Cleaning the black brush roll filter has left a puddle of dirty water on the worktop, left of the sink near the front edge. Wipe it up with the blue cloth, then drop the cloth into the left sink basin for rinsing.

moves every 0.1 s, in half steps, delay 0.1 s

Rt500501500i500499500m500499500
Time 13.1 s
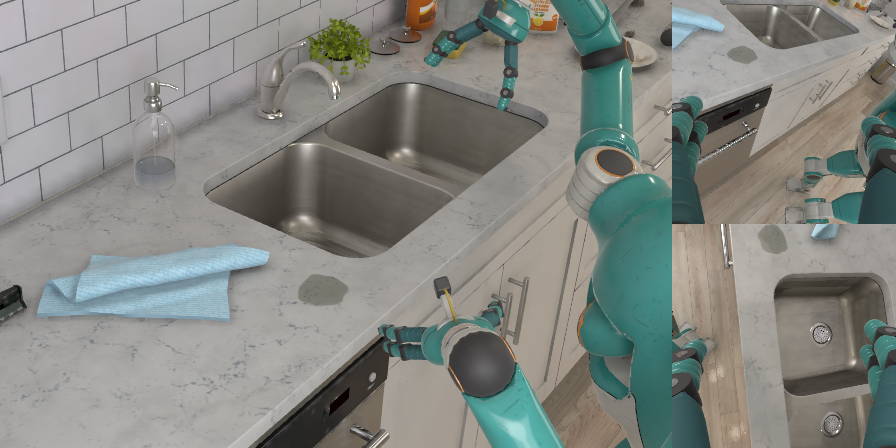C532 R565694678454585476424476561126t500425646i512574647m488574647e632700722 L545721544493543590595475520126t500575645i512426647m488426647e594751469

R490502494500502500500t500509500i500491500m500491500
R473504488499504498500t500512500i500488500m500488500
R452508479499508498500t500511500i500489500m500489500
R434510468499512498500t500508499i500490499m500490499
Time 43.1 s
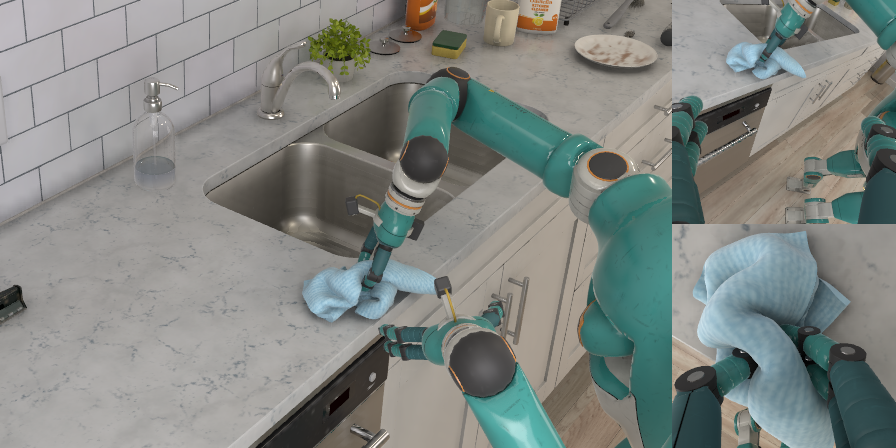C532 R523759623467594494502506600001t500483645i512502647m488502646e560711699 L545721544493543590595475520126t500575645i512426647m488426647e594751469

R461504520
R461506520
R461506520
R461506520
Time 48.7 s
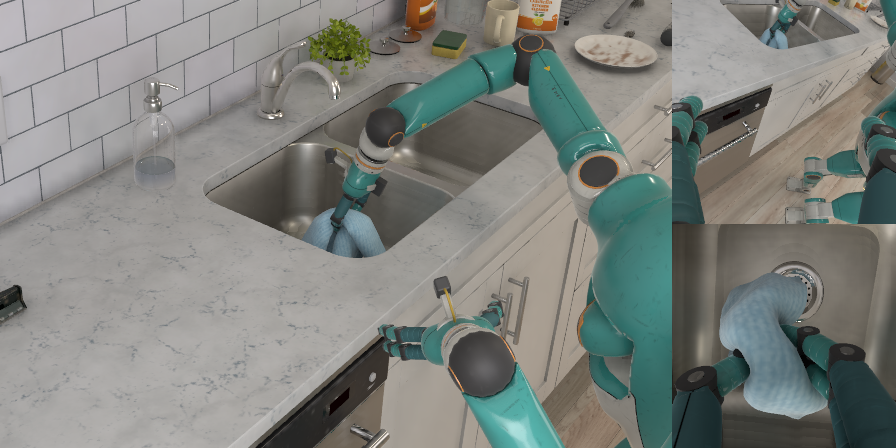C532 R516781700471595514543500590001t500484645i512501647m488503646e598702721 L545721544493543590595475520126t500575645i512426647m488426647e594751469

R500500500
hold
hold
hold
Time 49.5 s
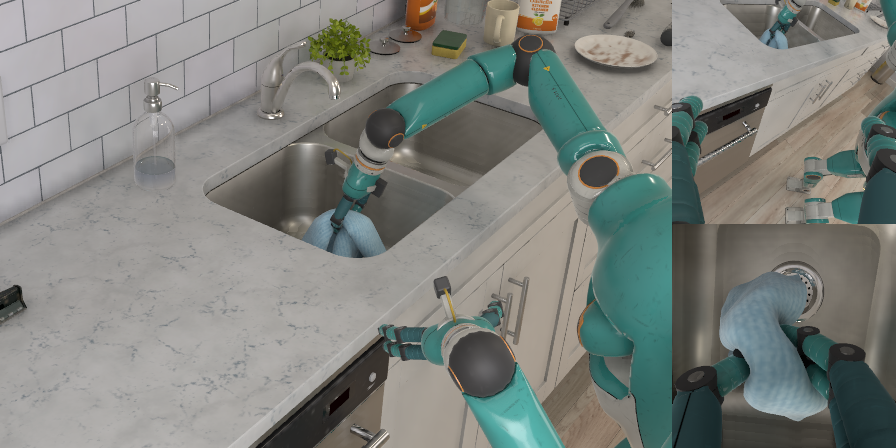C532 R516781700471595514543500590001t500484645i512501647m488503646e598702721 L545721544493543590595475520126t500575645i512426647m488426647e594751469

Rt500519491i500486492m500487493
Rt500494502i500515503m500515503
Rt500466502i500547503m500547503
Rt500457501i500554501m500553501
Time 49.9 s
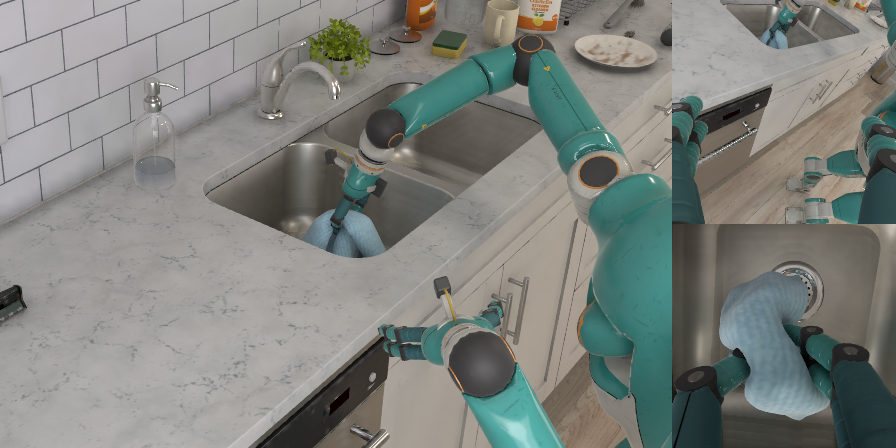C532 R516781700471595514544500590025t500475647i512516650m488518649e598702721 L545721544493543590595475520126t500575645i512426647m488426647e594751469

Rt500460498i500543498m500543498
Rt500476497i500526495m500525496
Rt500489499
Ri500506498m500505499
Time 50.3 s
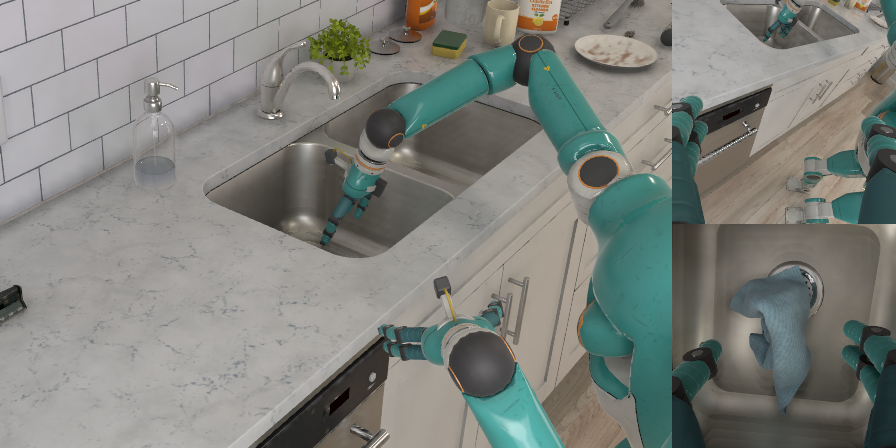C532 R516781700471595514544500590109t500435645i512561647m488562647e598702721 L545721544493543590595475520126t500575645i512426647m488426647e594751469

hold
Rt500502500
hold
hold
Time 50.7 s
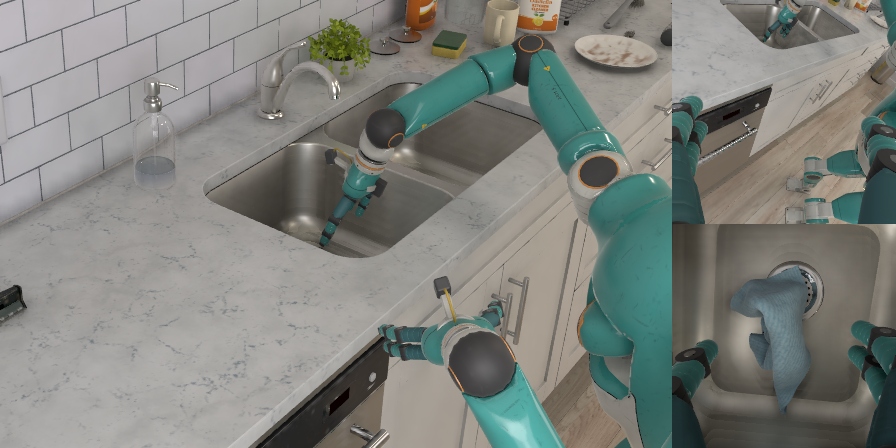C532 R516781700471595514544500590110t500436646i512563646m488563647e598702721 L545721544493543590595475520126t500575645i512426647m488426647e594751469

R500492500
R502476499
R503454498
R504436495
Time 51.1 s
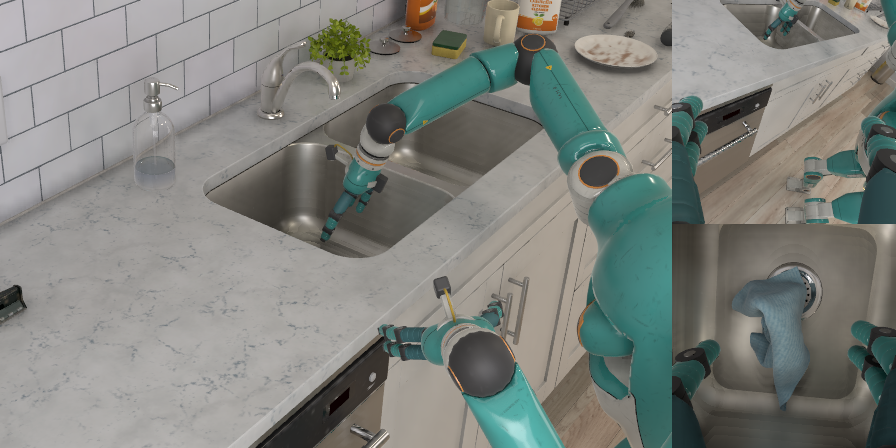C532 R516775700471595515544500590109t500436646i512563646m488563647e599701721 L545721544493543590595475520126t500575645i512426647m488426647e594751469

R508422493e518496504
R510412494
R511408491499500498500
R514408492
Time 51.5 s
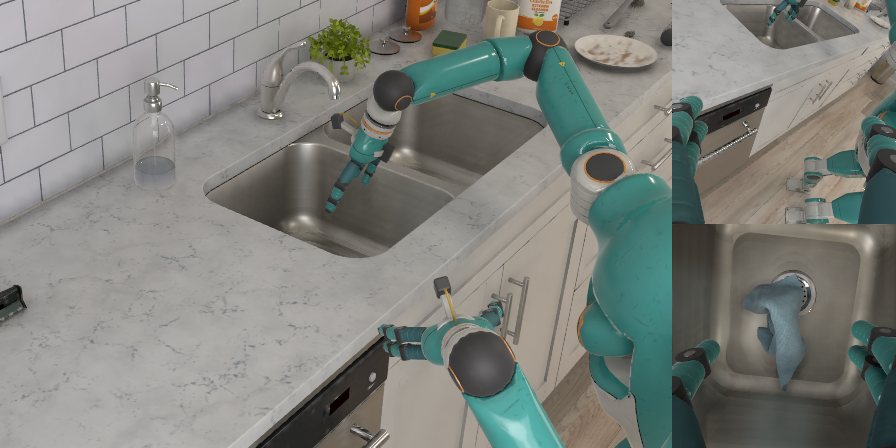C532 R518757698471595515544499590109t500436646i512563646m488563647e603699721 L545721544493543590595475520126t500575645i512426647m488426647e594751469

R517408490
R521408488
R523416487
R523428487
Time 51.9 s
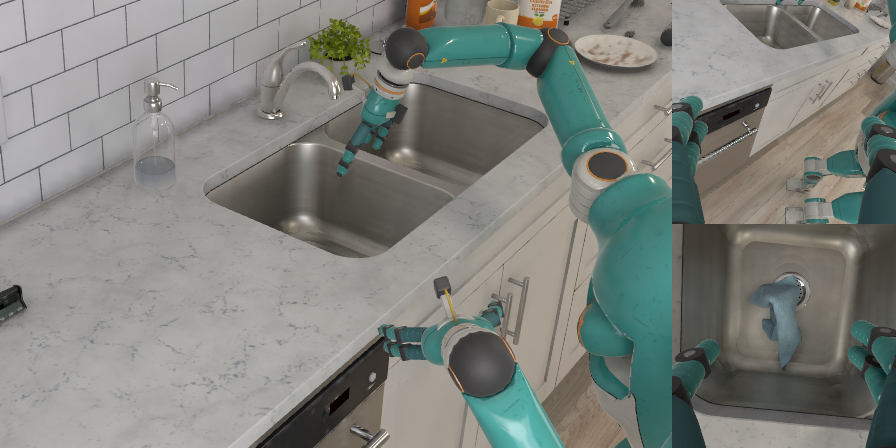C532 R523737696471595515544499590109t500436646i512563646m488563647e605698721 L545721544493543590595475520126t500575645i512426647m488426647e594751469

R521444488
R516462491
R510478494
hold
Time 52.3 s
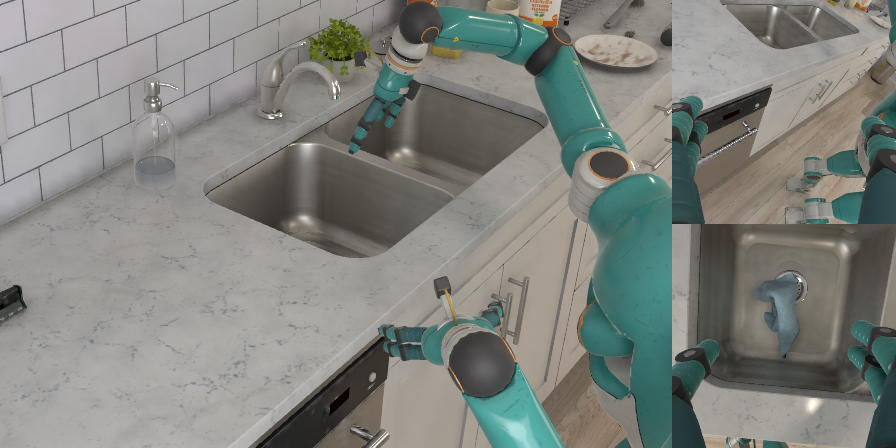C532 R527728694471595515544499590109t500436646i512563646m488563647e605698721 L545721544493543590595475520126t500575645i512426647m488426647e594751469

R499498498
hold
R500500500498500501500
hold
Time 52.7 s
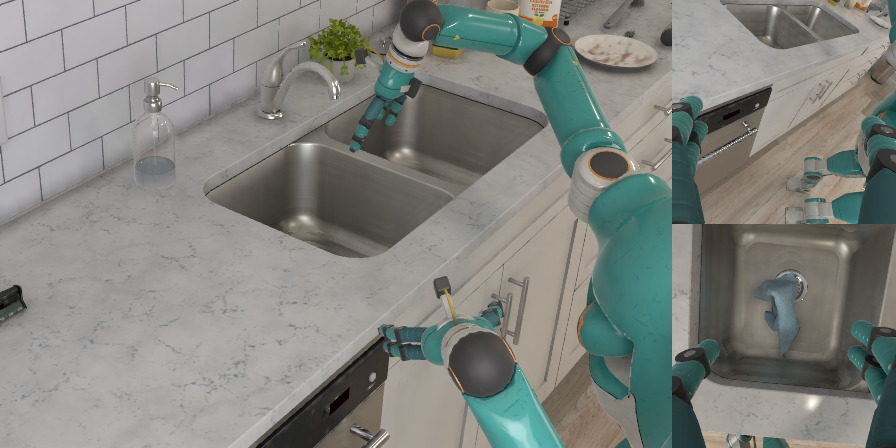C532 R527727694471595515544499590109t500436646i512563646m488563647e605698721 L545721544493543590595475520126t500575645i512426647m488426647e594751469

hold
hold
hold
hold
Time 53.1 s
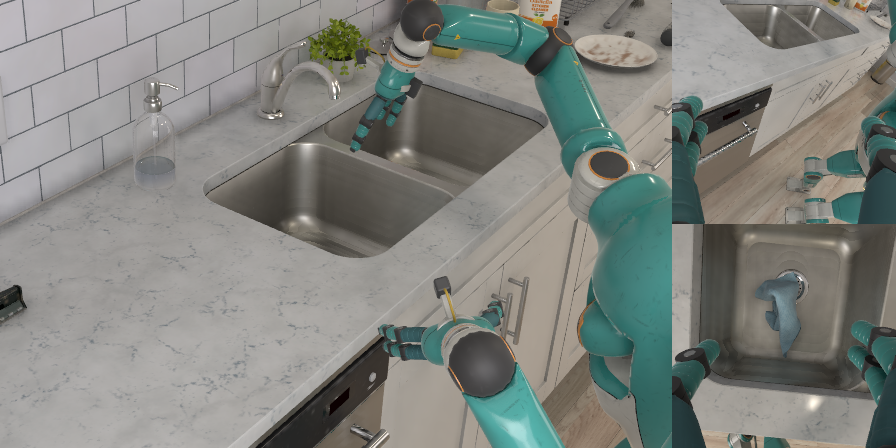C532 R527727694471595515544500590109t500436646i512563646m488563647e605698721 L545721544493543590595475520126t500575645i512426647m488426647e594751469

hold
hold
hold
hold
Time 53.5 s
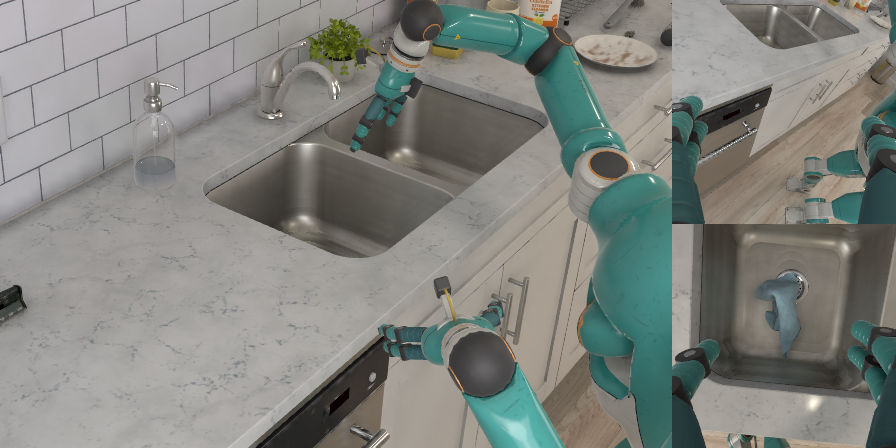C532 R527727694471595515544500590109t500436646i512563646m488563647e605698721 L545721544493543590595475520126t500575645i512426647m488426647e594751469

hold
hold
hold
hold
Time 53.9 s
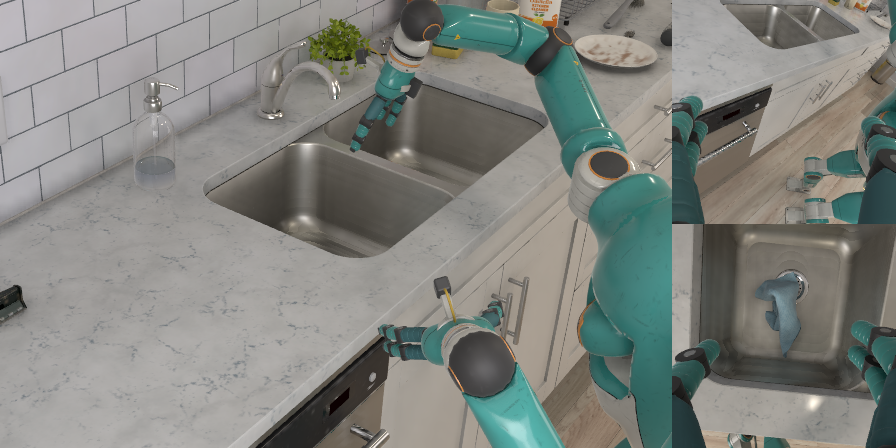C532 R527727694471595515544500590109t500436646i512563646m488563647e605698721 L545721544493543590595475520126t500575645i512426647m488426647e594751469

hold
hold
hold
hold
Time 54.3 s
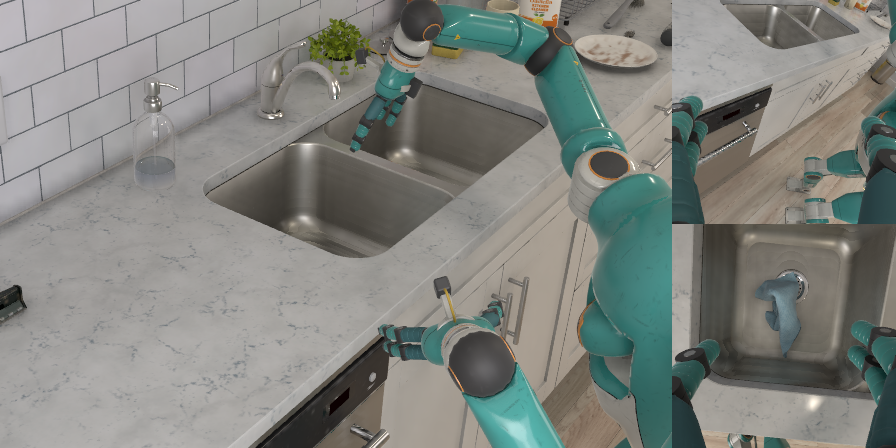C532 R527727694471595515544500590109t500436646i512563646m488563647e605698721 L545721544493543590595475520126t500575645i512426647m488426647e594751469

done
